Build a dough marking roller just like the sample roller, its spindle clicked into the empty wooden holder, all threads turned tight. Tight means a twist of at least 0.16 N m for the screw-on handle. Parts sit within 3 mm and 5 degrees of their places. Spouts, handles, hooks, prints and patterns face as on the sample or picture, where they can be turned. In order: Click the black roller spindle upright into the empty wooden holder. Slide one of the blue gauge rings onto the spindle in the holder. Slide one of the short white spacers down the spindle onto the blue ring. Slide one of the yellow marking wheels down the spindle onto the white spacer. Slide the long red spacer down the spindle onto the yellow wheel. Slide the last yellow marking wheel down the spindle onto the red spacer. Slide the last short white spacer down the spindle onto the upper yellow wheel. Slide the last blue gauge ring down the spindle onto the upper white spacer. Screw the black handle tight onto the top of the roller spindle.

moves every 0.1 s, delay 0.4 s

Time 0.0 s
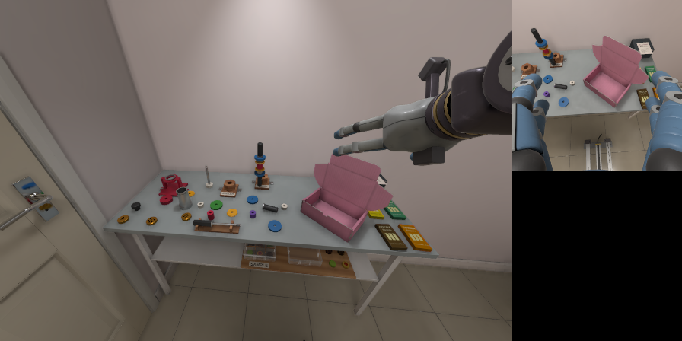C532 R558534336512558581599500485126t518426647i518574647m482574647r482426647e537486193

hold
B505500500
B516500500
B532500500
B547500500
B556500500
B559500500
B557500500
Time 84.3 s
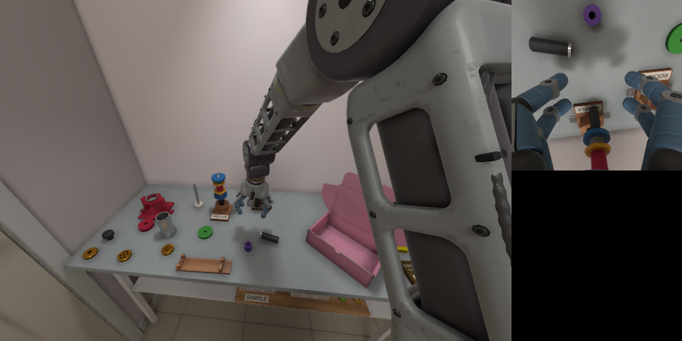C532 R495615374493599512400492503068t519458647i518542647m482542647r482457647e524490301

R513510491499470497500
R513510492499470497500
R514510492499470498500
R513511492499470498500
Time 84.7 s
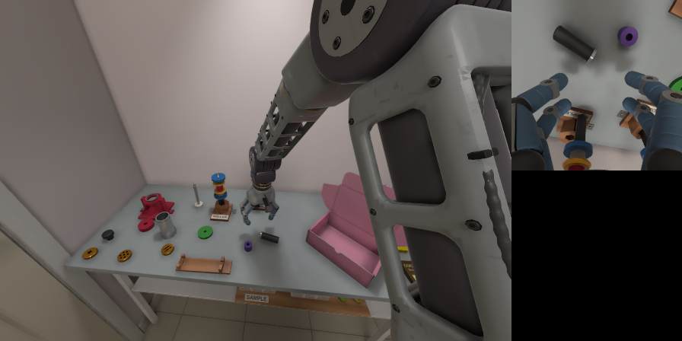C532 R500620370494599508408498461068t519458647i518542647m482542647r482457647e525490302

R513512491499471498500
R512513492498473498500
R510514494498478499500
R507514495499484499500
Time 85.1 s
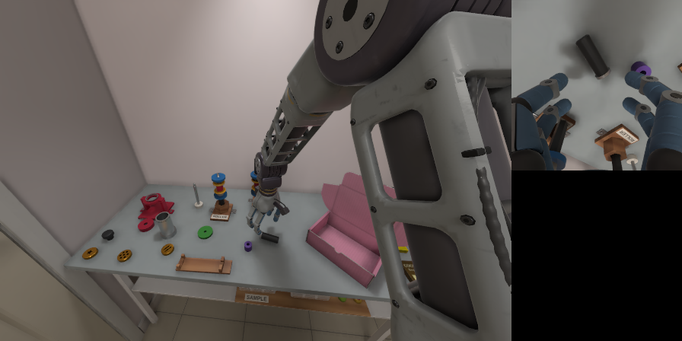C532 R506624367495600505433500426068t519458647i518542647m482542647r482457647e527491304

R504512497500491499500
R502510499500496500500
hold
hold
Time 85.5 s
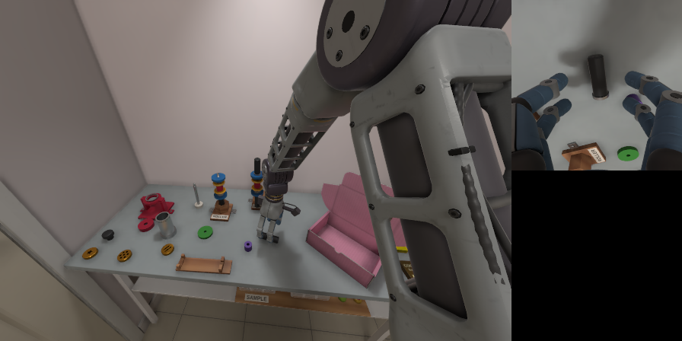C532 R510629364496600501462500407068t519458647i518542647m482542647r482457647e528493307

hold
hold
R499502500t500502500i500499500m500498500r500502500
R499505500t500505500i500495500m500495500r500505500
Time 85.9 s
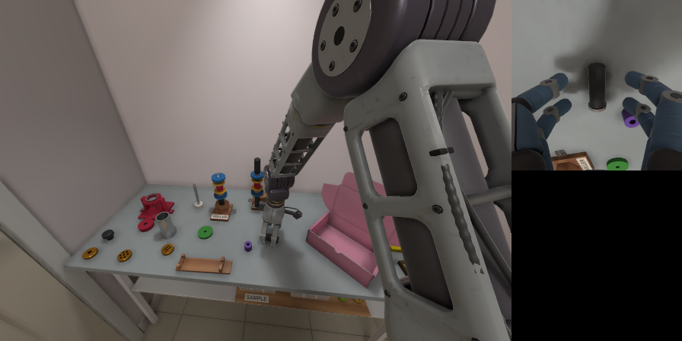C532 R511633363496600501468500405068t519458647i518542647m482542647r482457647e527494308

R500509500
R500511499t500505500i500495500m500495500r500505500
R500512499t500505500i500495500m500495500r500505500
R500511500t500505500i500495500m500495500r500505500
R500508500t500505500i500495500m500495500r500505500
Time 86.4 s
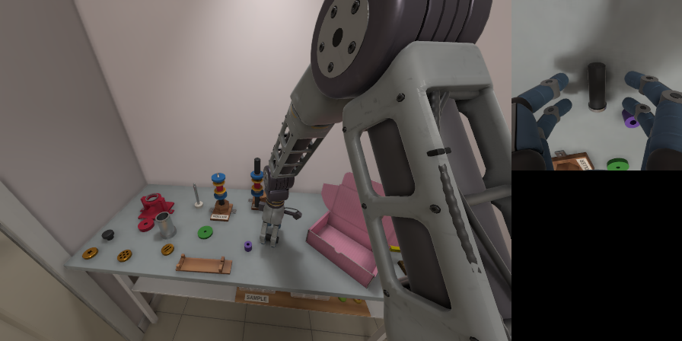C532 R511634363496600501468500405063t519461647i518540647m482540647r482460647e527495310

R500505500t500505500i500495500m500495500r500505500
Rt500505500i500494500m500495500r500505500
Rt500505500i500494500m500494500r500505500
Rt500505500i500494500m500494500r500505500
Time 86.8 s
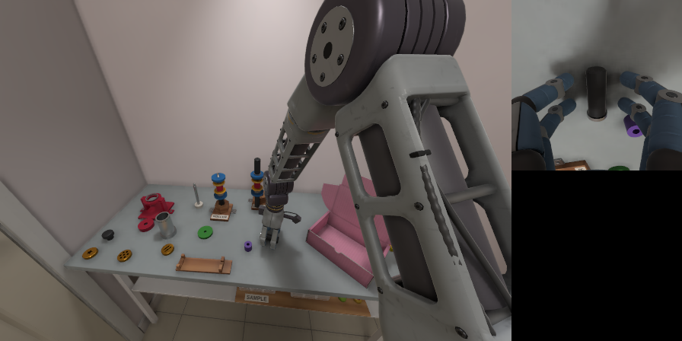C532 R511639363496600501468500405052t519467647i518534647m482534647r482465647e526497312

Rt500505500i500494500m500494500r500505500
Rt500505500i500494500m500494500r500505500
Rt500505500i500494500m500494500r500505500
Rt500505500i500494500m500494500r500505500
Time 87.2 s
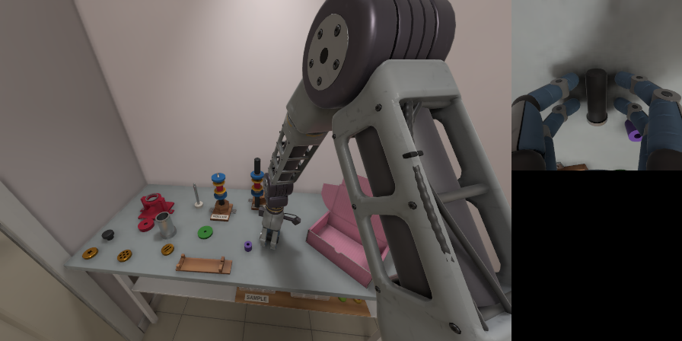C532 R511639363496600501468500405041t519472647i518529647m482529647r482470647e526498313

Rt500505500i500494500m500494500r500505500
R500495500t500505500i500494500m500494500r500505500
R500489500501501500500t500500499i500499500m500494500r500505500
R498482501502504500500t500504498i500492497m500494497r500506498
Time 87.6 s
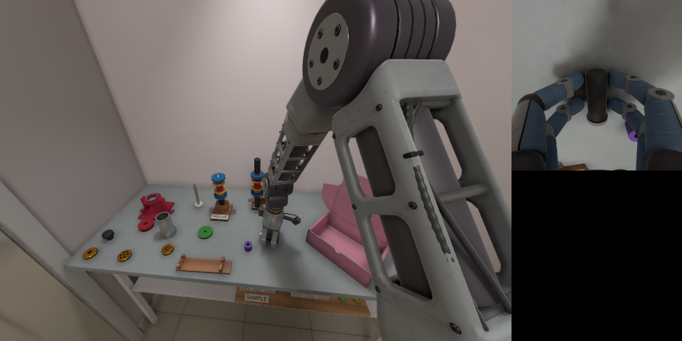C532 R511639363496600501468500405027t519479647i518521647m482522647r482476647e526498313

R496478503503508501500t500513495i500480492m500482492r500518493
R493475505506515503500t500522491i500470485m500471485r500529486
R491476506508520504500t500524489i500467483m500468483r500532484
R488479507509524505500
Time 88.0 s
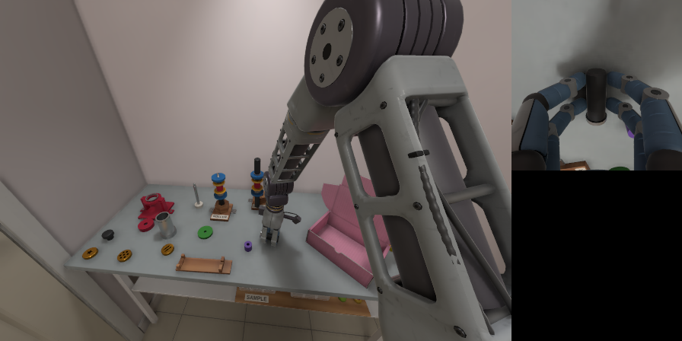C532 R511637363496600502467501406023t519480647i518519648m482518648r482480647e527495310

R487482508510526507500m500469484
R487483508510528509500r500530485
R488483508509528511500
R487483509509527512500
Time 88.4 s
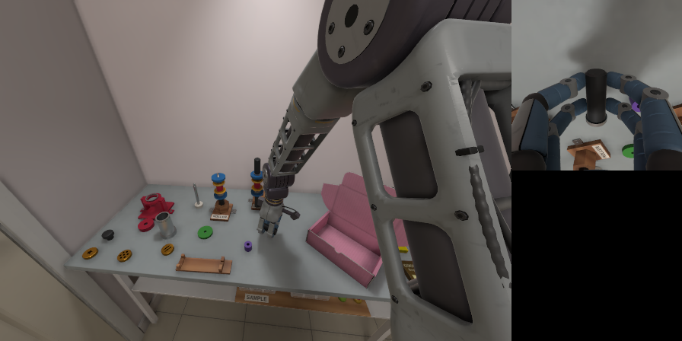C532 R508627365494599512446507416019t519483646i518517647m482516646r482482646e527489302

R487483509509527513500
R487484509508526514500
R487484508507525516500
R487483508506525517500
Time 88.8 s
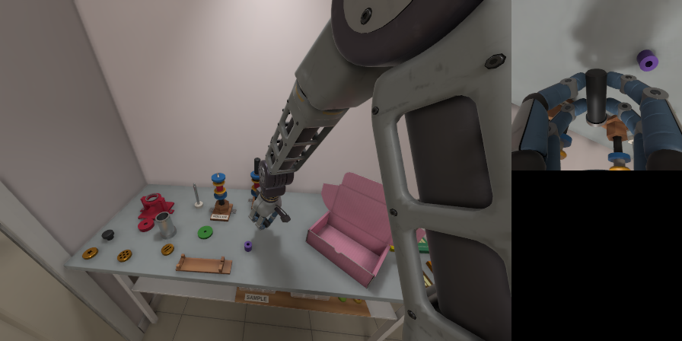C532 R503620369490596527420508440019t519483646i518517647m482516646r482482646e527486296

R487483509506525518500
R487483509505524519500
R487484508505523520500
R487484508504522522500
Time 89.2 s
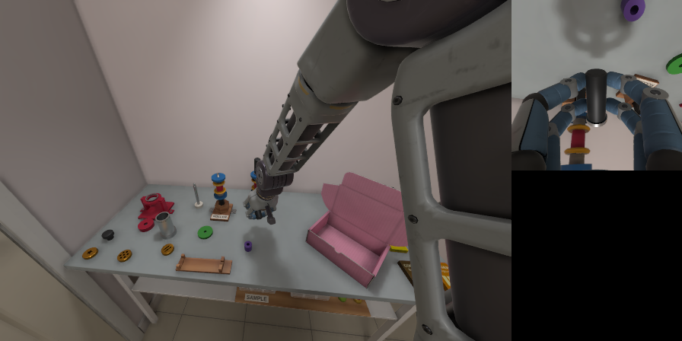C532 R497612373483588544403492478019t519483646i518517647m482516646r482482646e528483290

R486484509504521523500
R487483509503520523500
R487484509502520523500
R487484509502519525500
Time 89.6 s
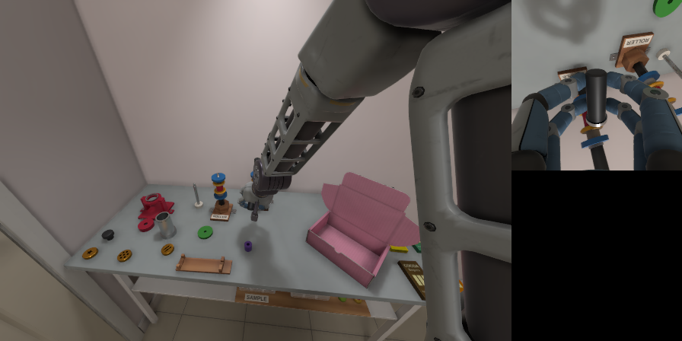C532 R492605377478579557406466510019t519483646i518517647m482516646r482482646e527482287

R487484509502518525500
R488484508501517526500
R488484509500516527500
R488485509500515527500
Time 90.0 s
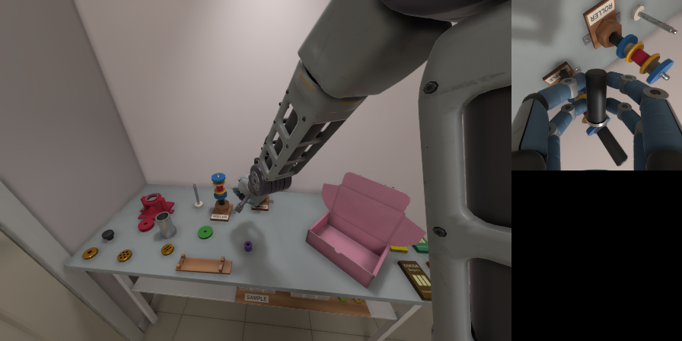C532 R486598382471568568429437533019t519483646i518517647m482516646r482482646e527481286

R487485509500514527500
R487485509499513528500
R488484509499512529500
R488484509498511529500
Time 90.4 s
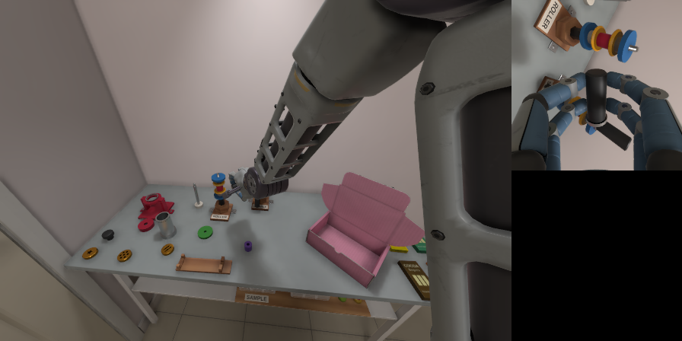C532 R481591386465555576466417544019t519483646i518517647m482516646r482482646e526482286

R487485509498510529500
R487485509498509530500
R488485509498508530500
R488486509497506530500
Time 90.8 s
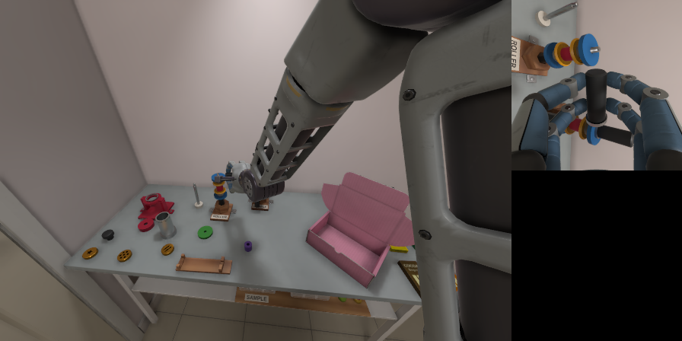C532 R476585389461542582504412548019t519483646i518517647m482516646r482482646e524482287

R487489510496505530500
R487493510495504530500
R487496509495504530500
R487501509494503530500
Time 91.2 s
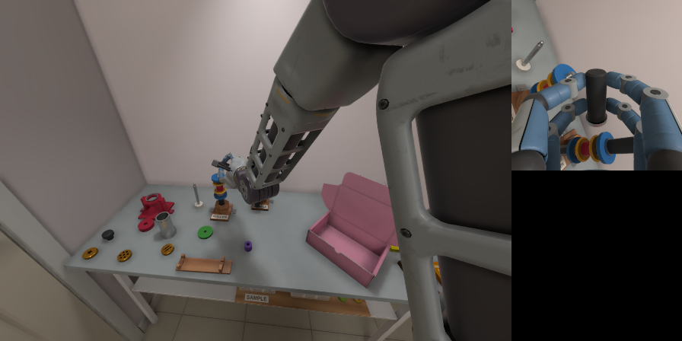C532 R470577393457526587550427547019t519483646i518517647m482516646r482482646e521485291

R487503510494502530500
R488504510494501527500
R490503507495500523500
R493502505496500517500
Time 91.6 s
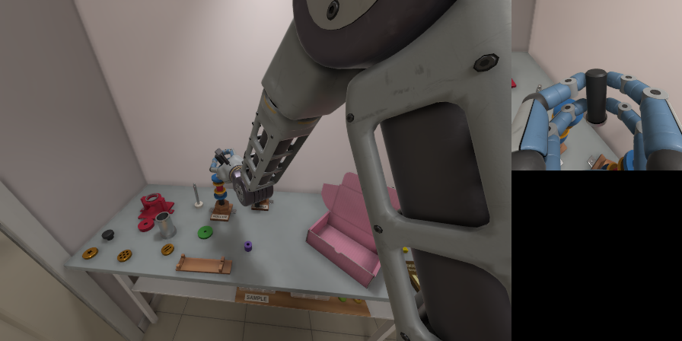C532 R465574397454512588578459547019t519483646i518517647m482516646r482482646e517489297

R495502503498500511500
R498501501499500505500
hold
hold
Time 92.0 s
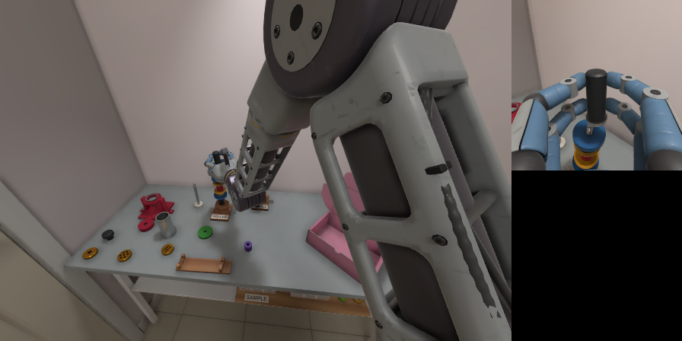C532 R460575401452502588587493548019t519483646i518517647m482516646r482482646e513494303

hold
R500502501
R499506501
R500510501501500499500
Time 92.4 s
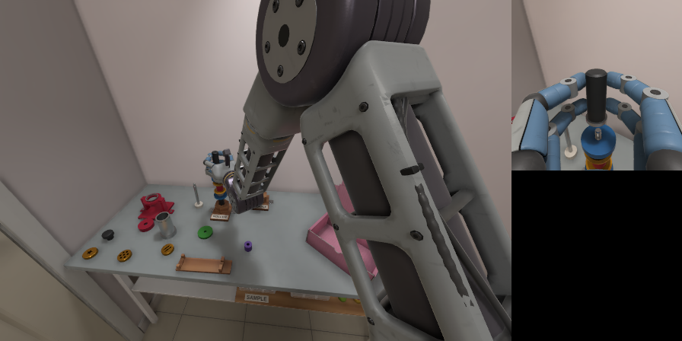C532 R459576401452500588588500548018t519483646i518517647m482516646r482482646e512495304

R500512501
R500512501501501499500
R500511500
R500509500
R500508500
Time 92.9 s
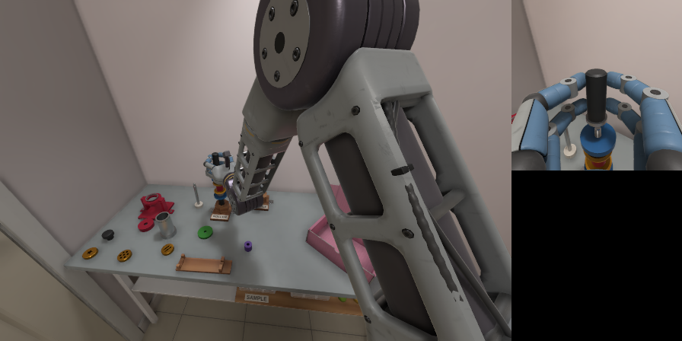C532 R459578402452500588588499548018t519483646i518517647m482516646r482482646e511497306

R500506500
R500504500
hold
hold
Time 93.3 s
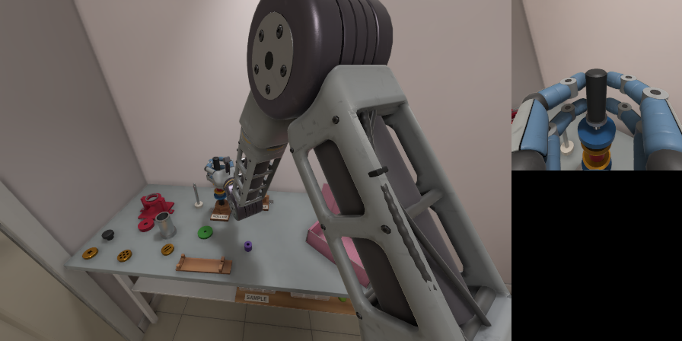C532 R459583402453500588588498547018t519483646i518517647m482516646r482482646e510500308

R500501500497500499500t500517493i500475488m500476489r500524489
R500500501494500497500t500506498i500491497m500491497r500508497
R499498502490500495500t500499500i500500501m500500501r500500501
R499497503486500492500i500501500m500501500r500499500
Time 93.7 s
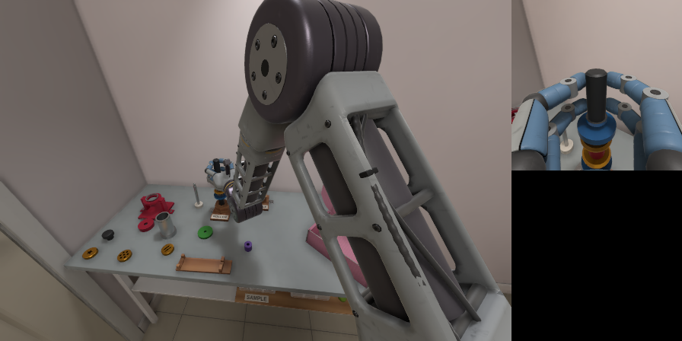C532 R459584402453499588588498547018t519483646i518517646m482516646r482482646e509500309

R498495503482500490500t500499500i500501500
R498494503480500489500t500499500i500501500m500500499r500500499
R498493503479500489500t500497500i500503500m500502499r500498499
R498494503478500489500t500493500i500508500m500508499r500493499
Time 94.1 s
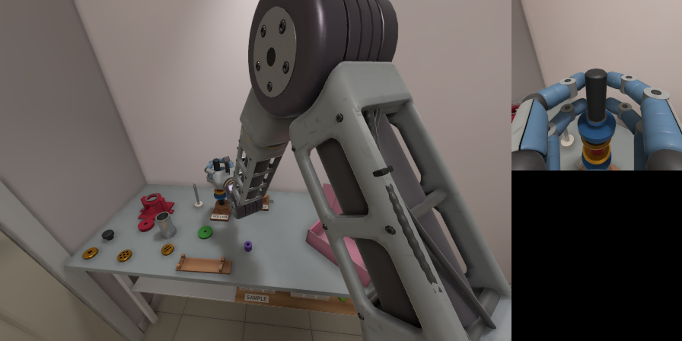C532 R459584402453510588588498548021t519481646i518518647m482518647r482480647e512495304

R498494503478500489500t500490500i500511500m500513500r500489500
R498494503479500488500t500491501i500510500r500491501
R498494503479499488500i500507500m500506501
R497495503480498487500m500502500
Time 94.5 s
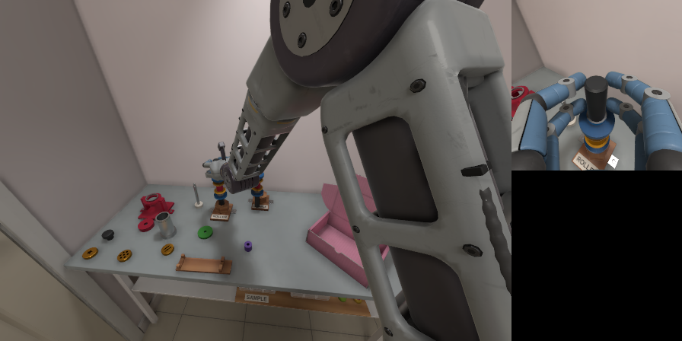C532 R458582403457540581588498548024t519479646i518519647m482519646r482479646e517488295

R498497502482492483500t500499500
R498498501485485479500
R497498499488474476500
R496499498490465473500
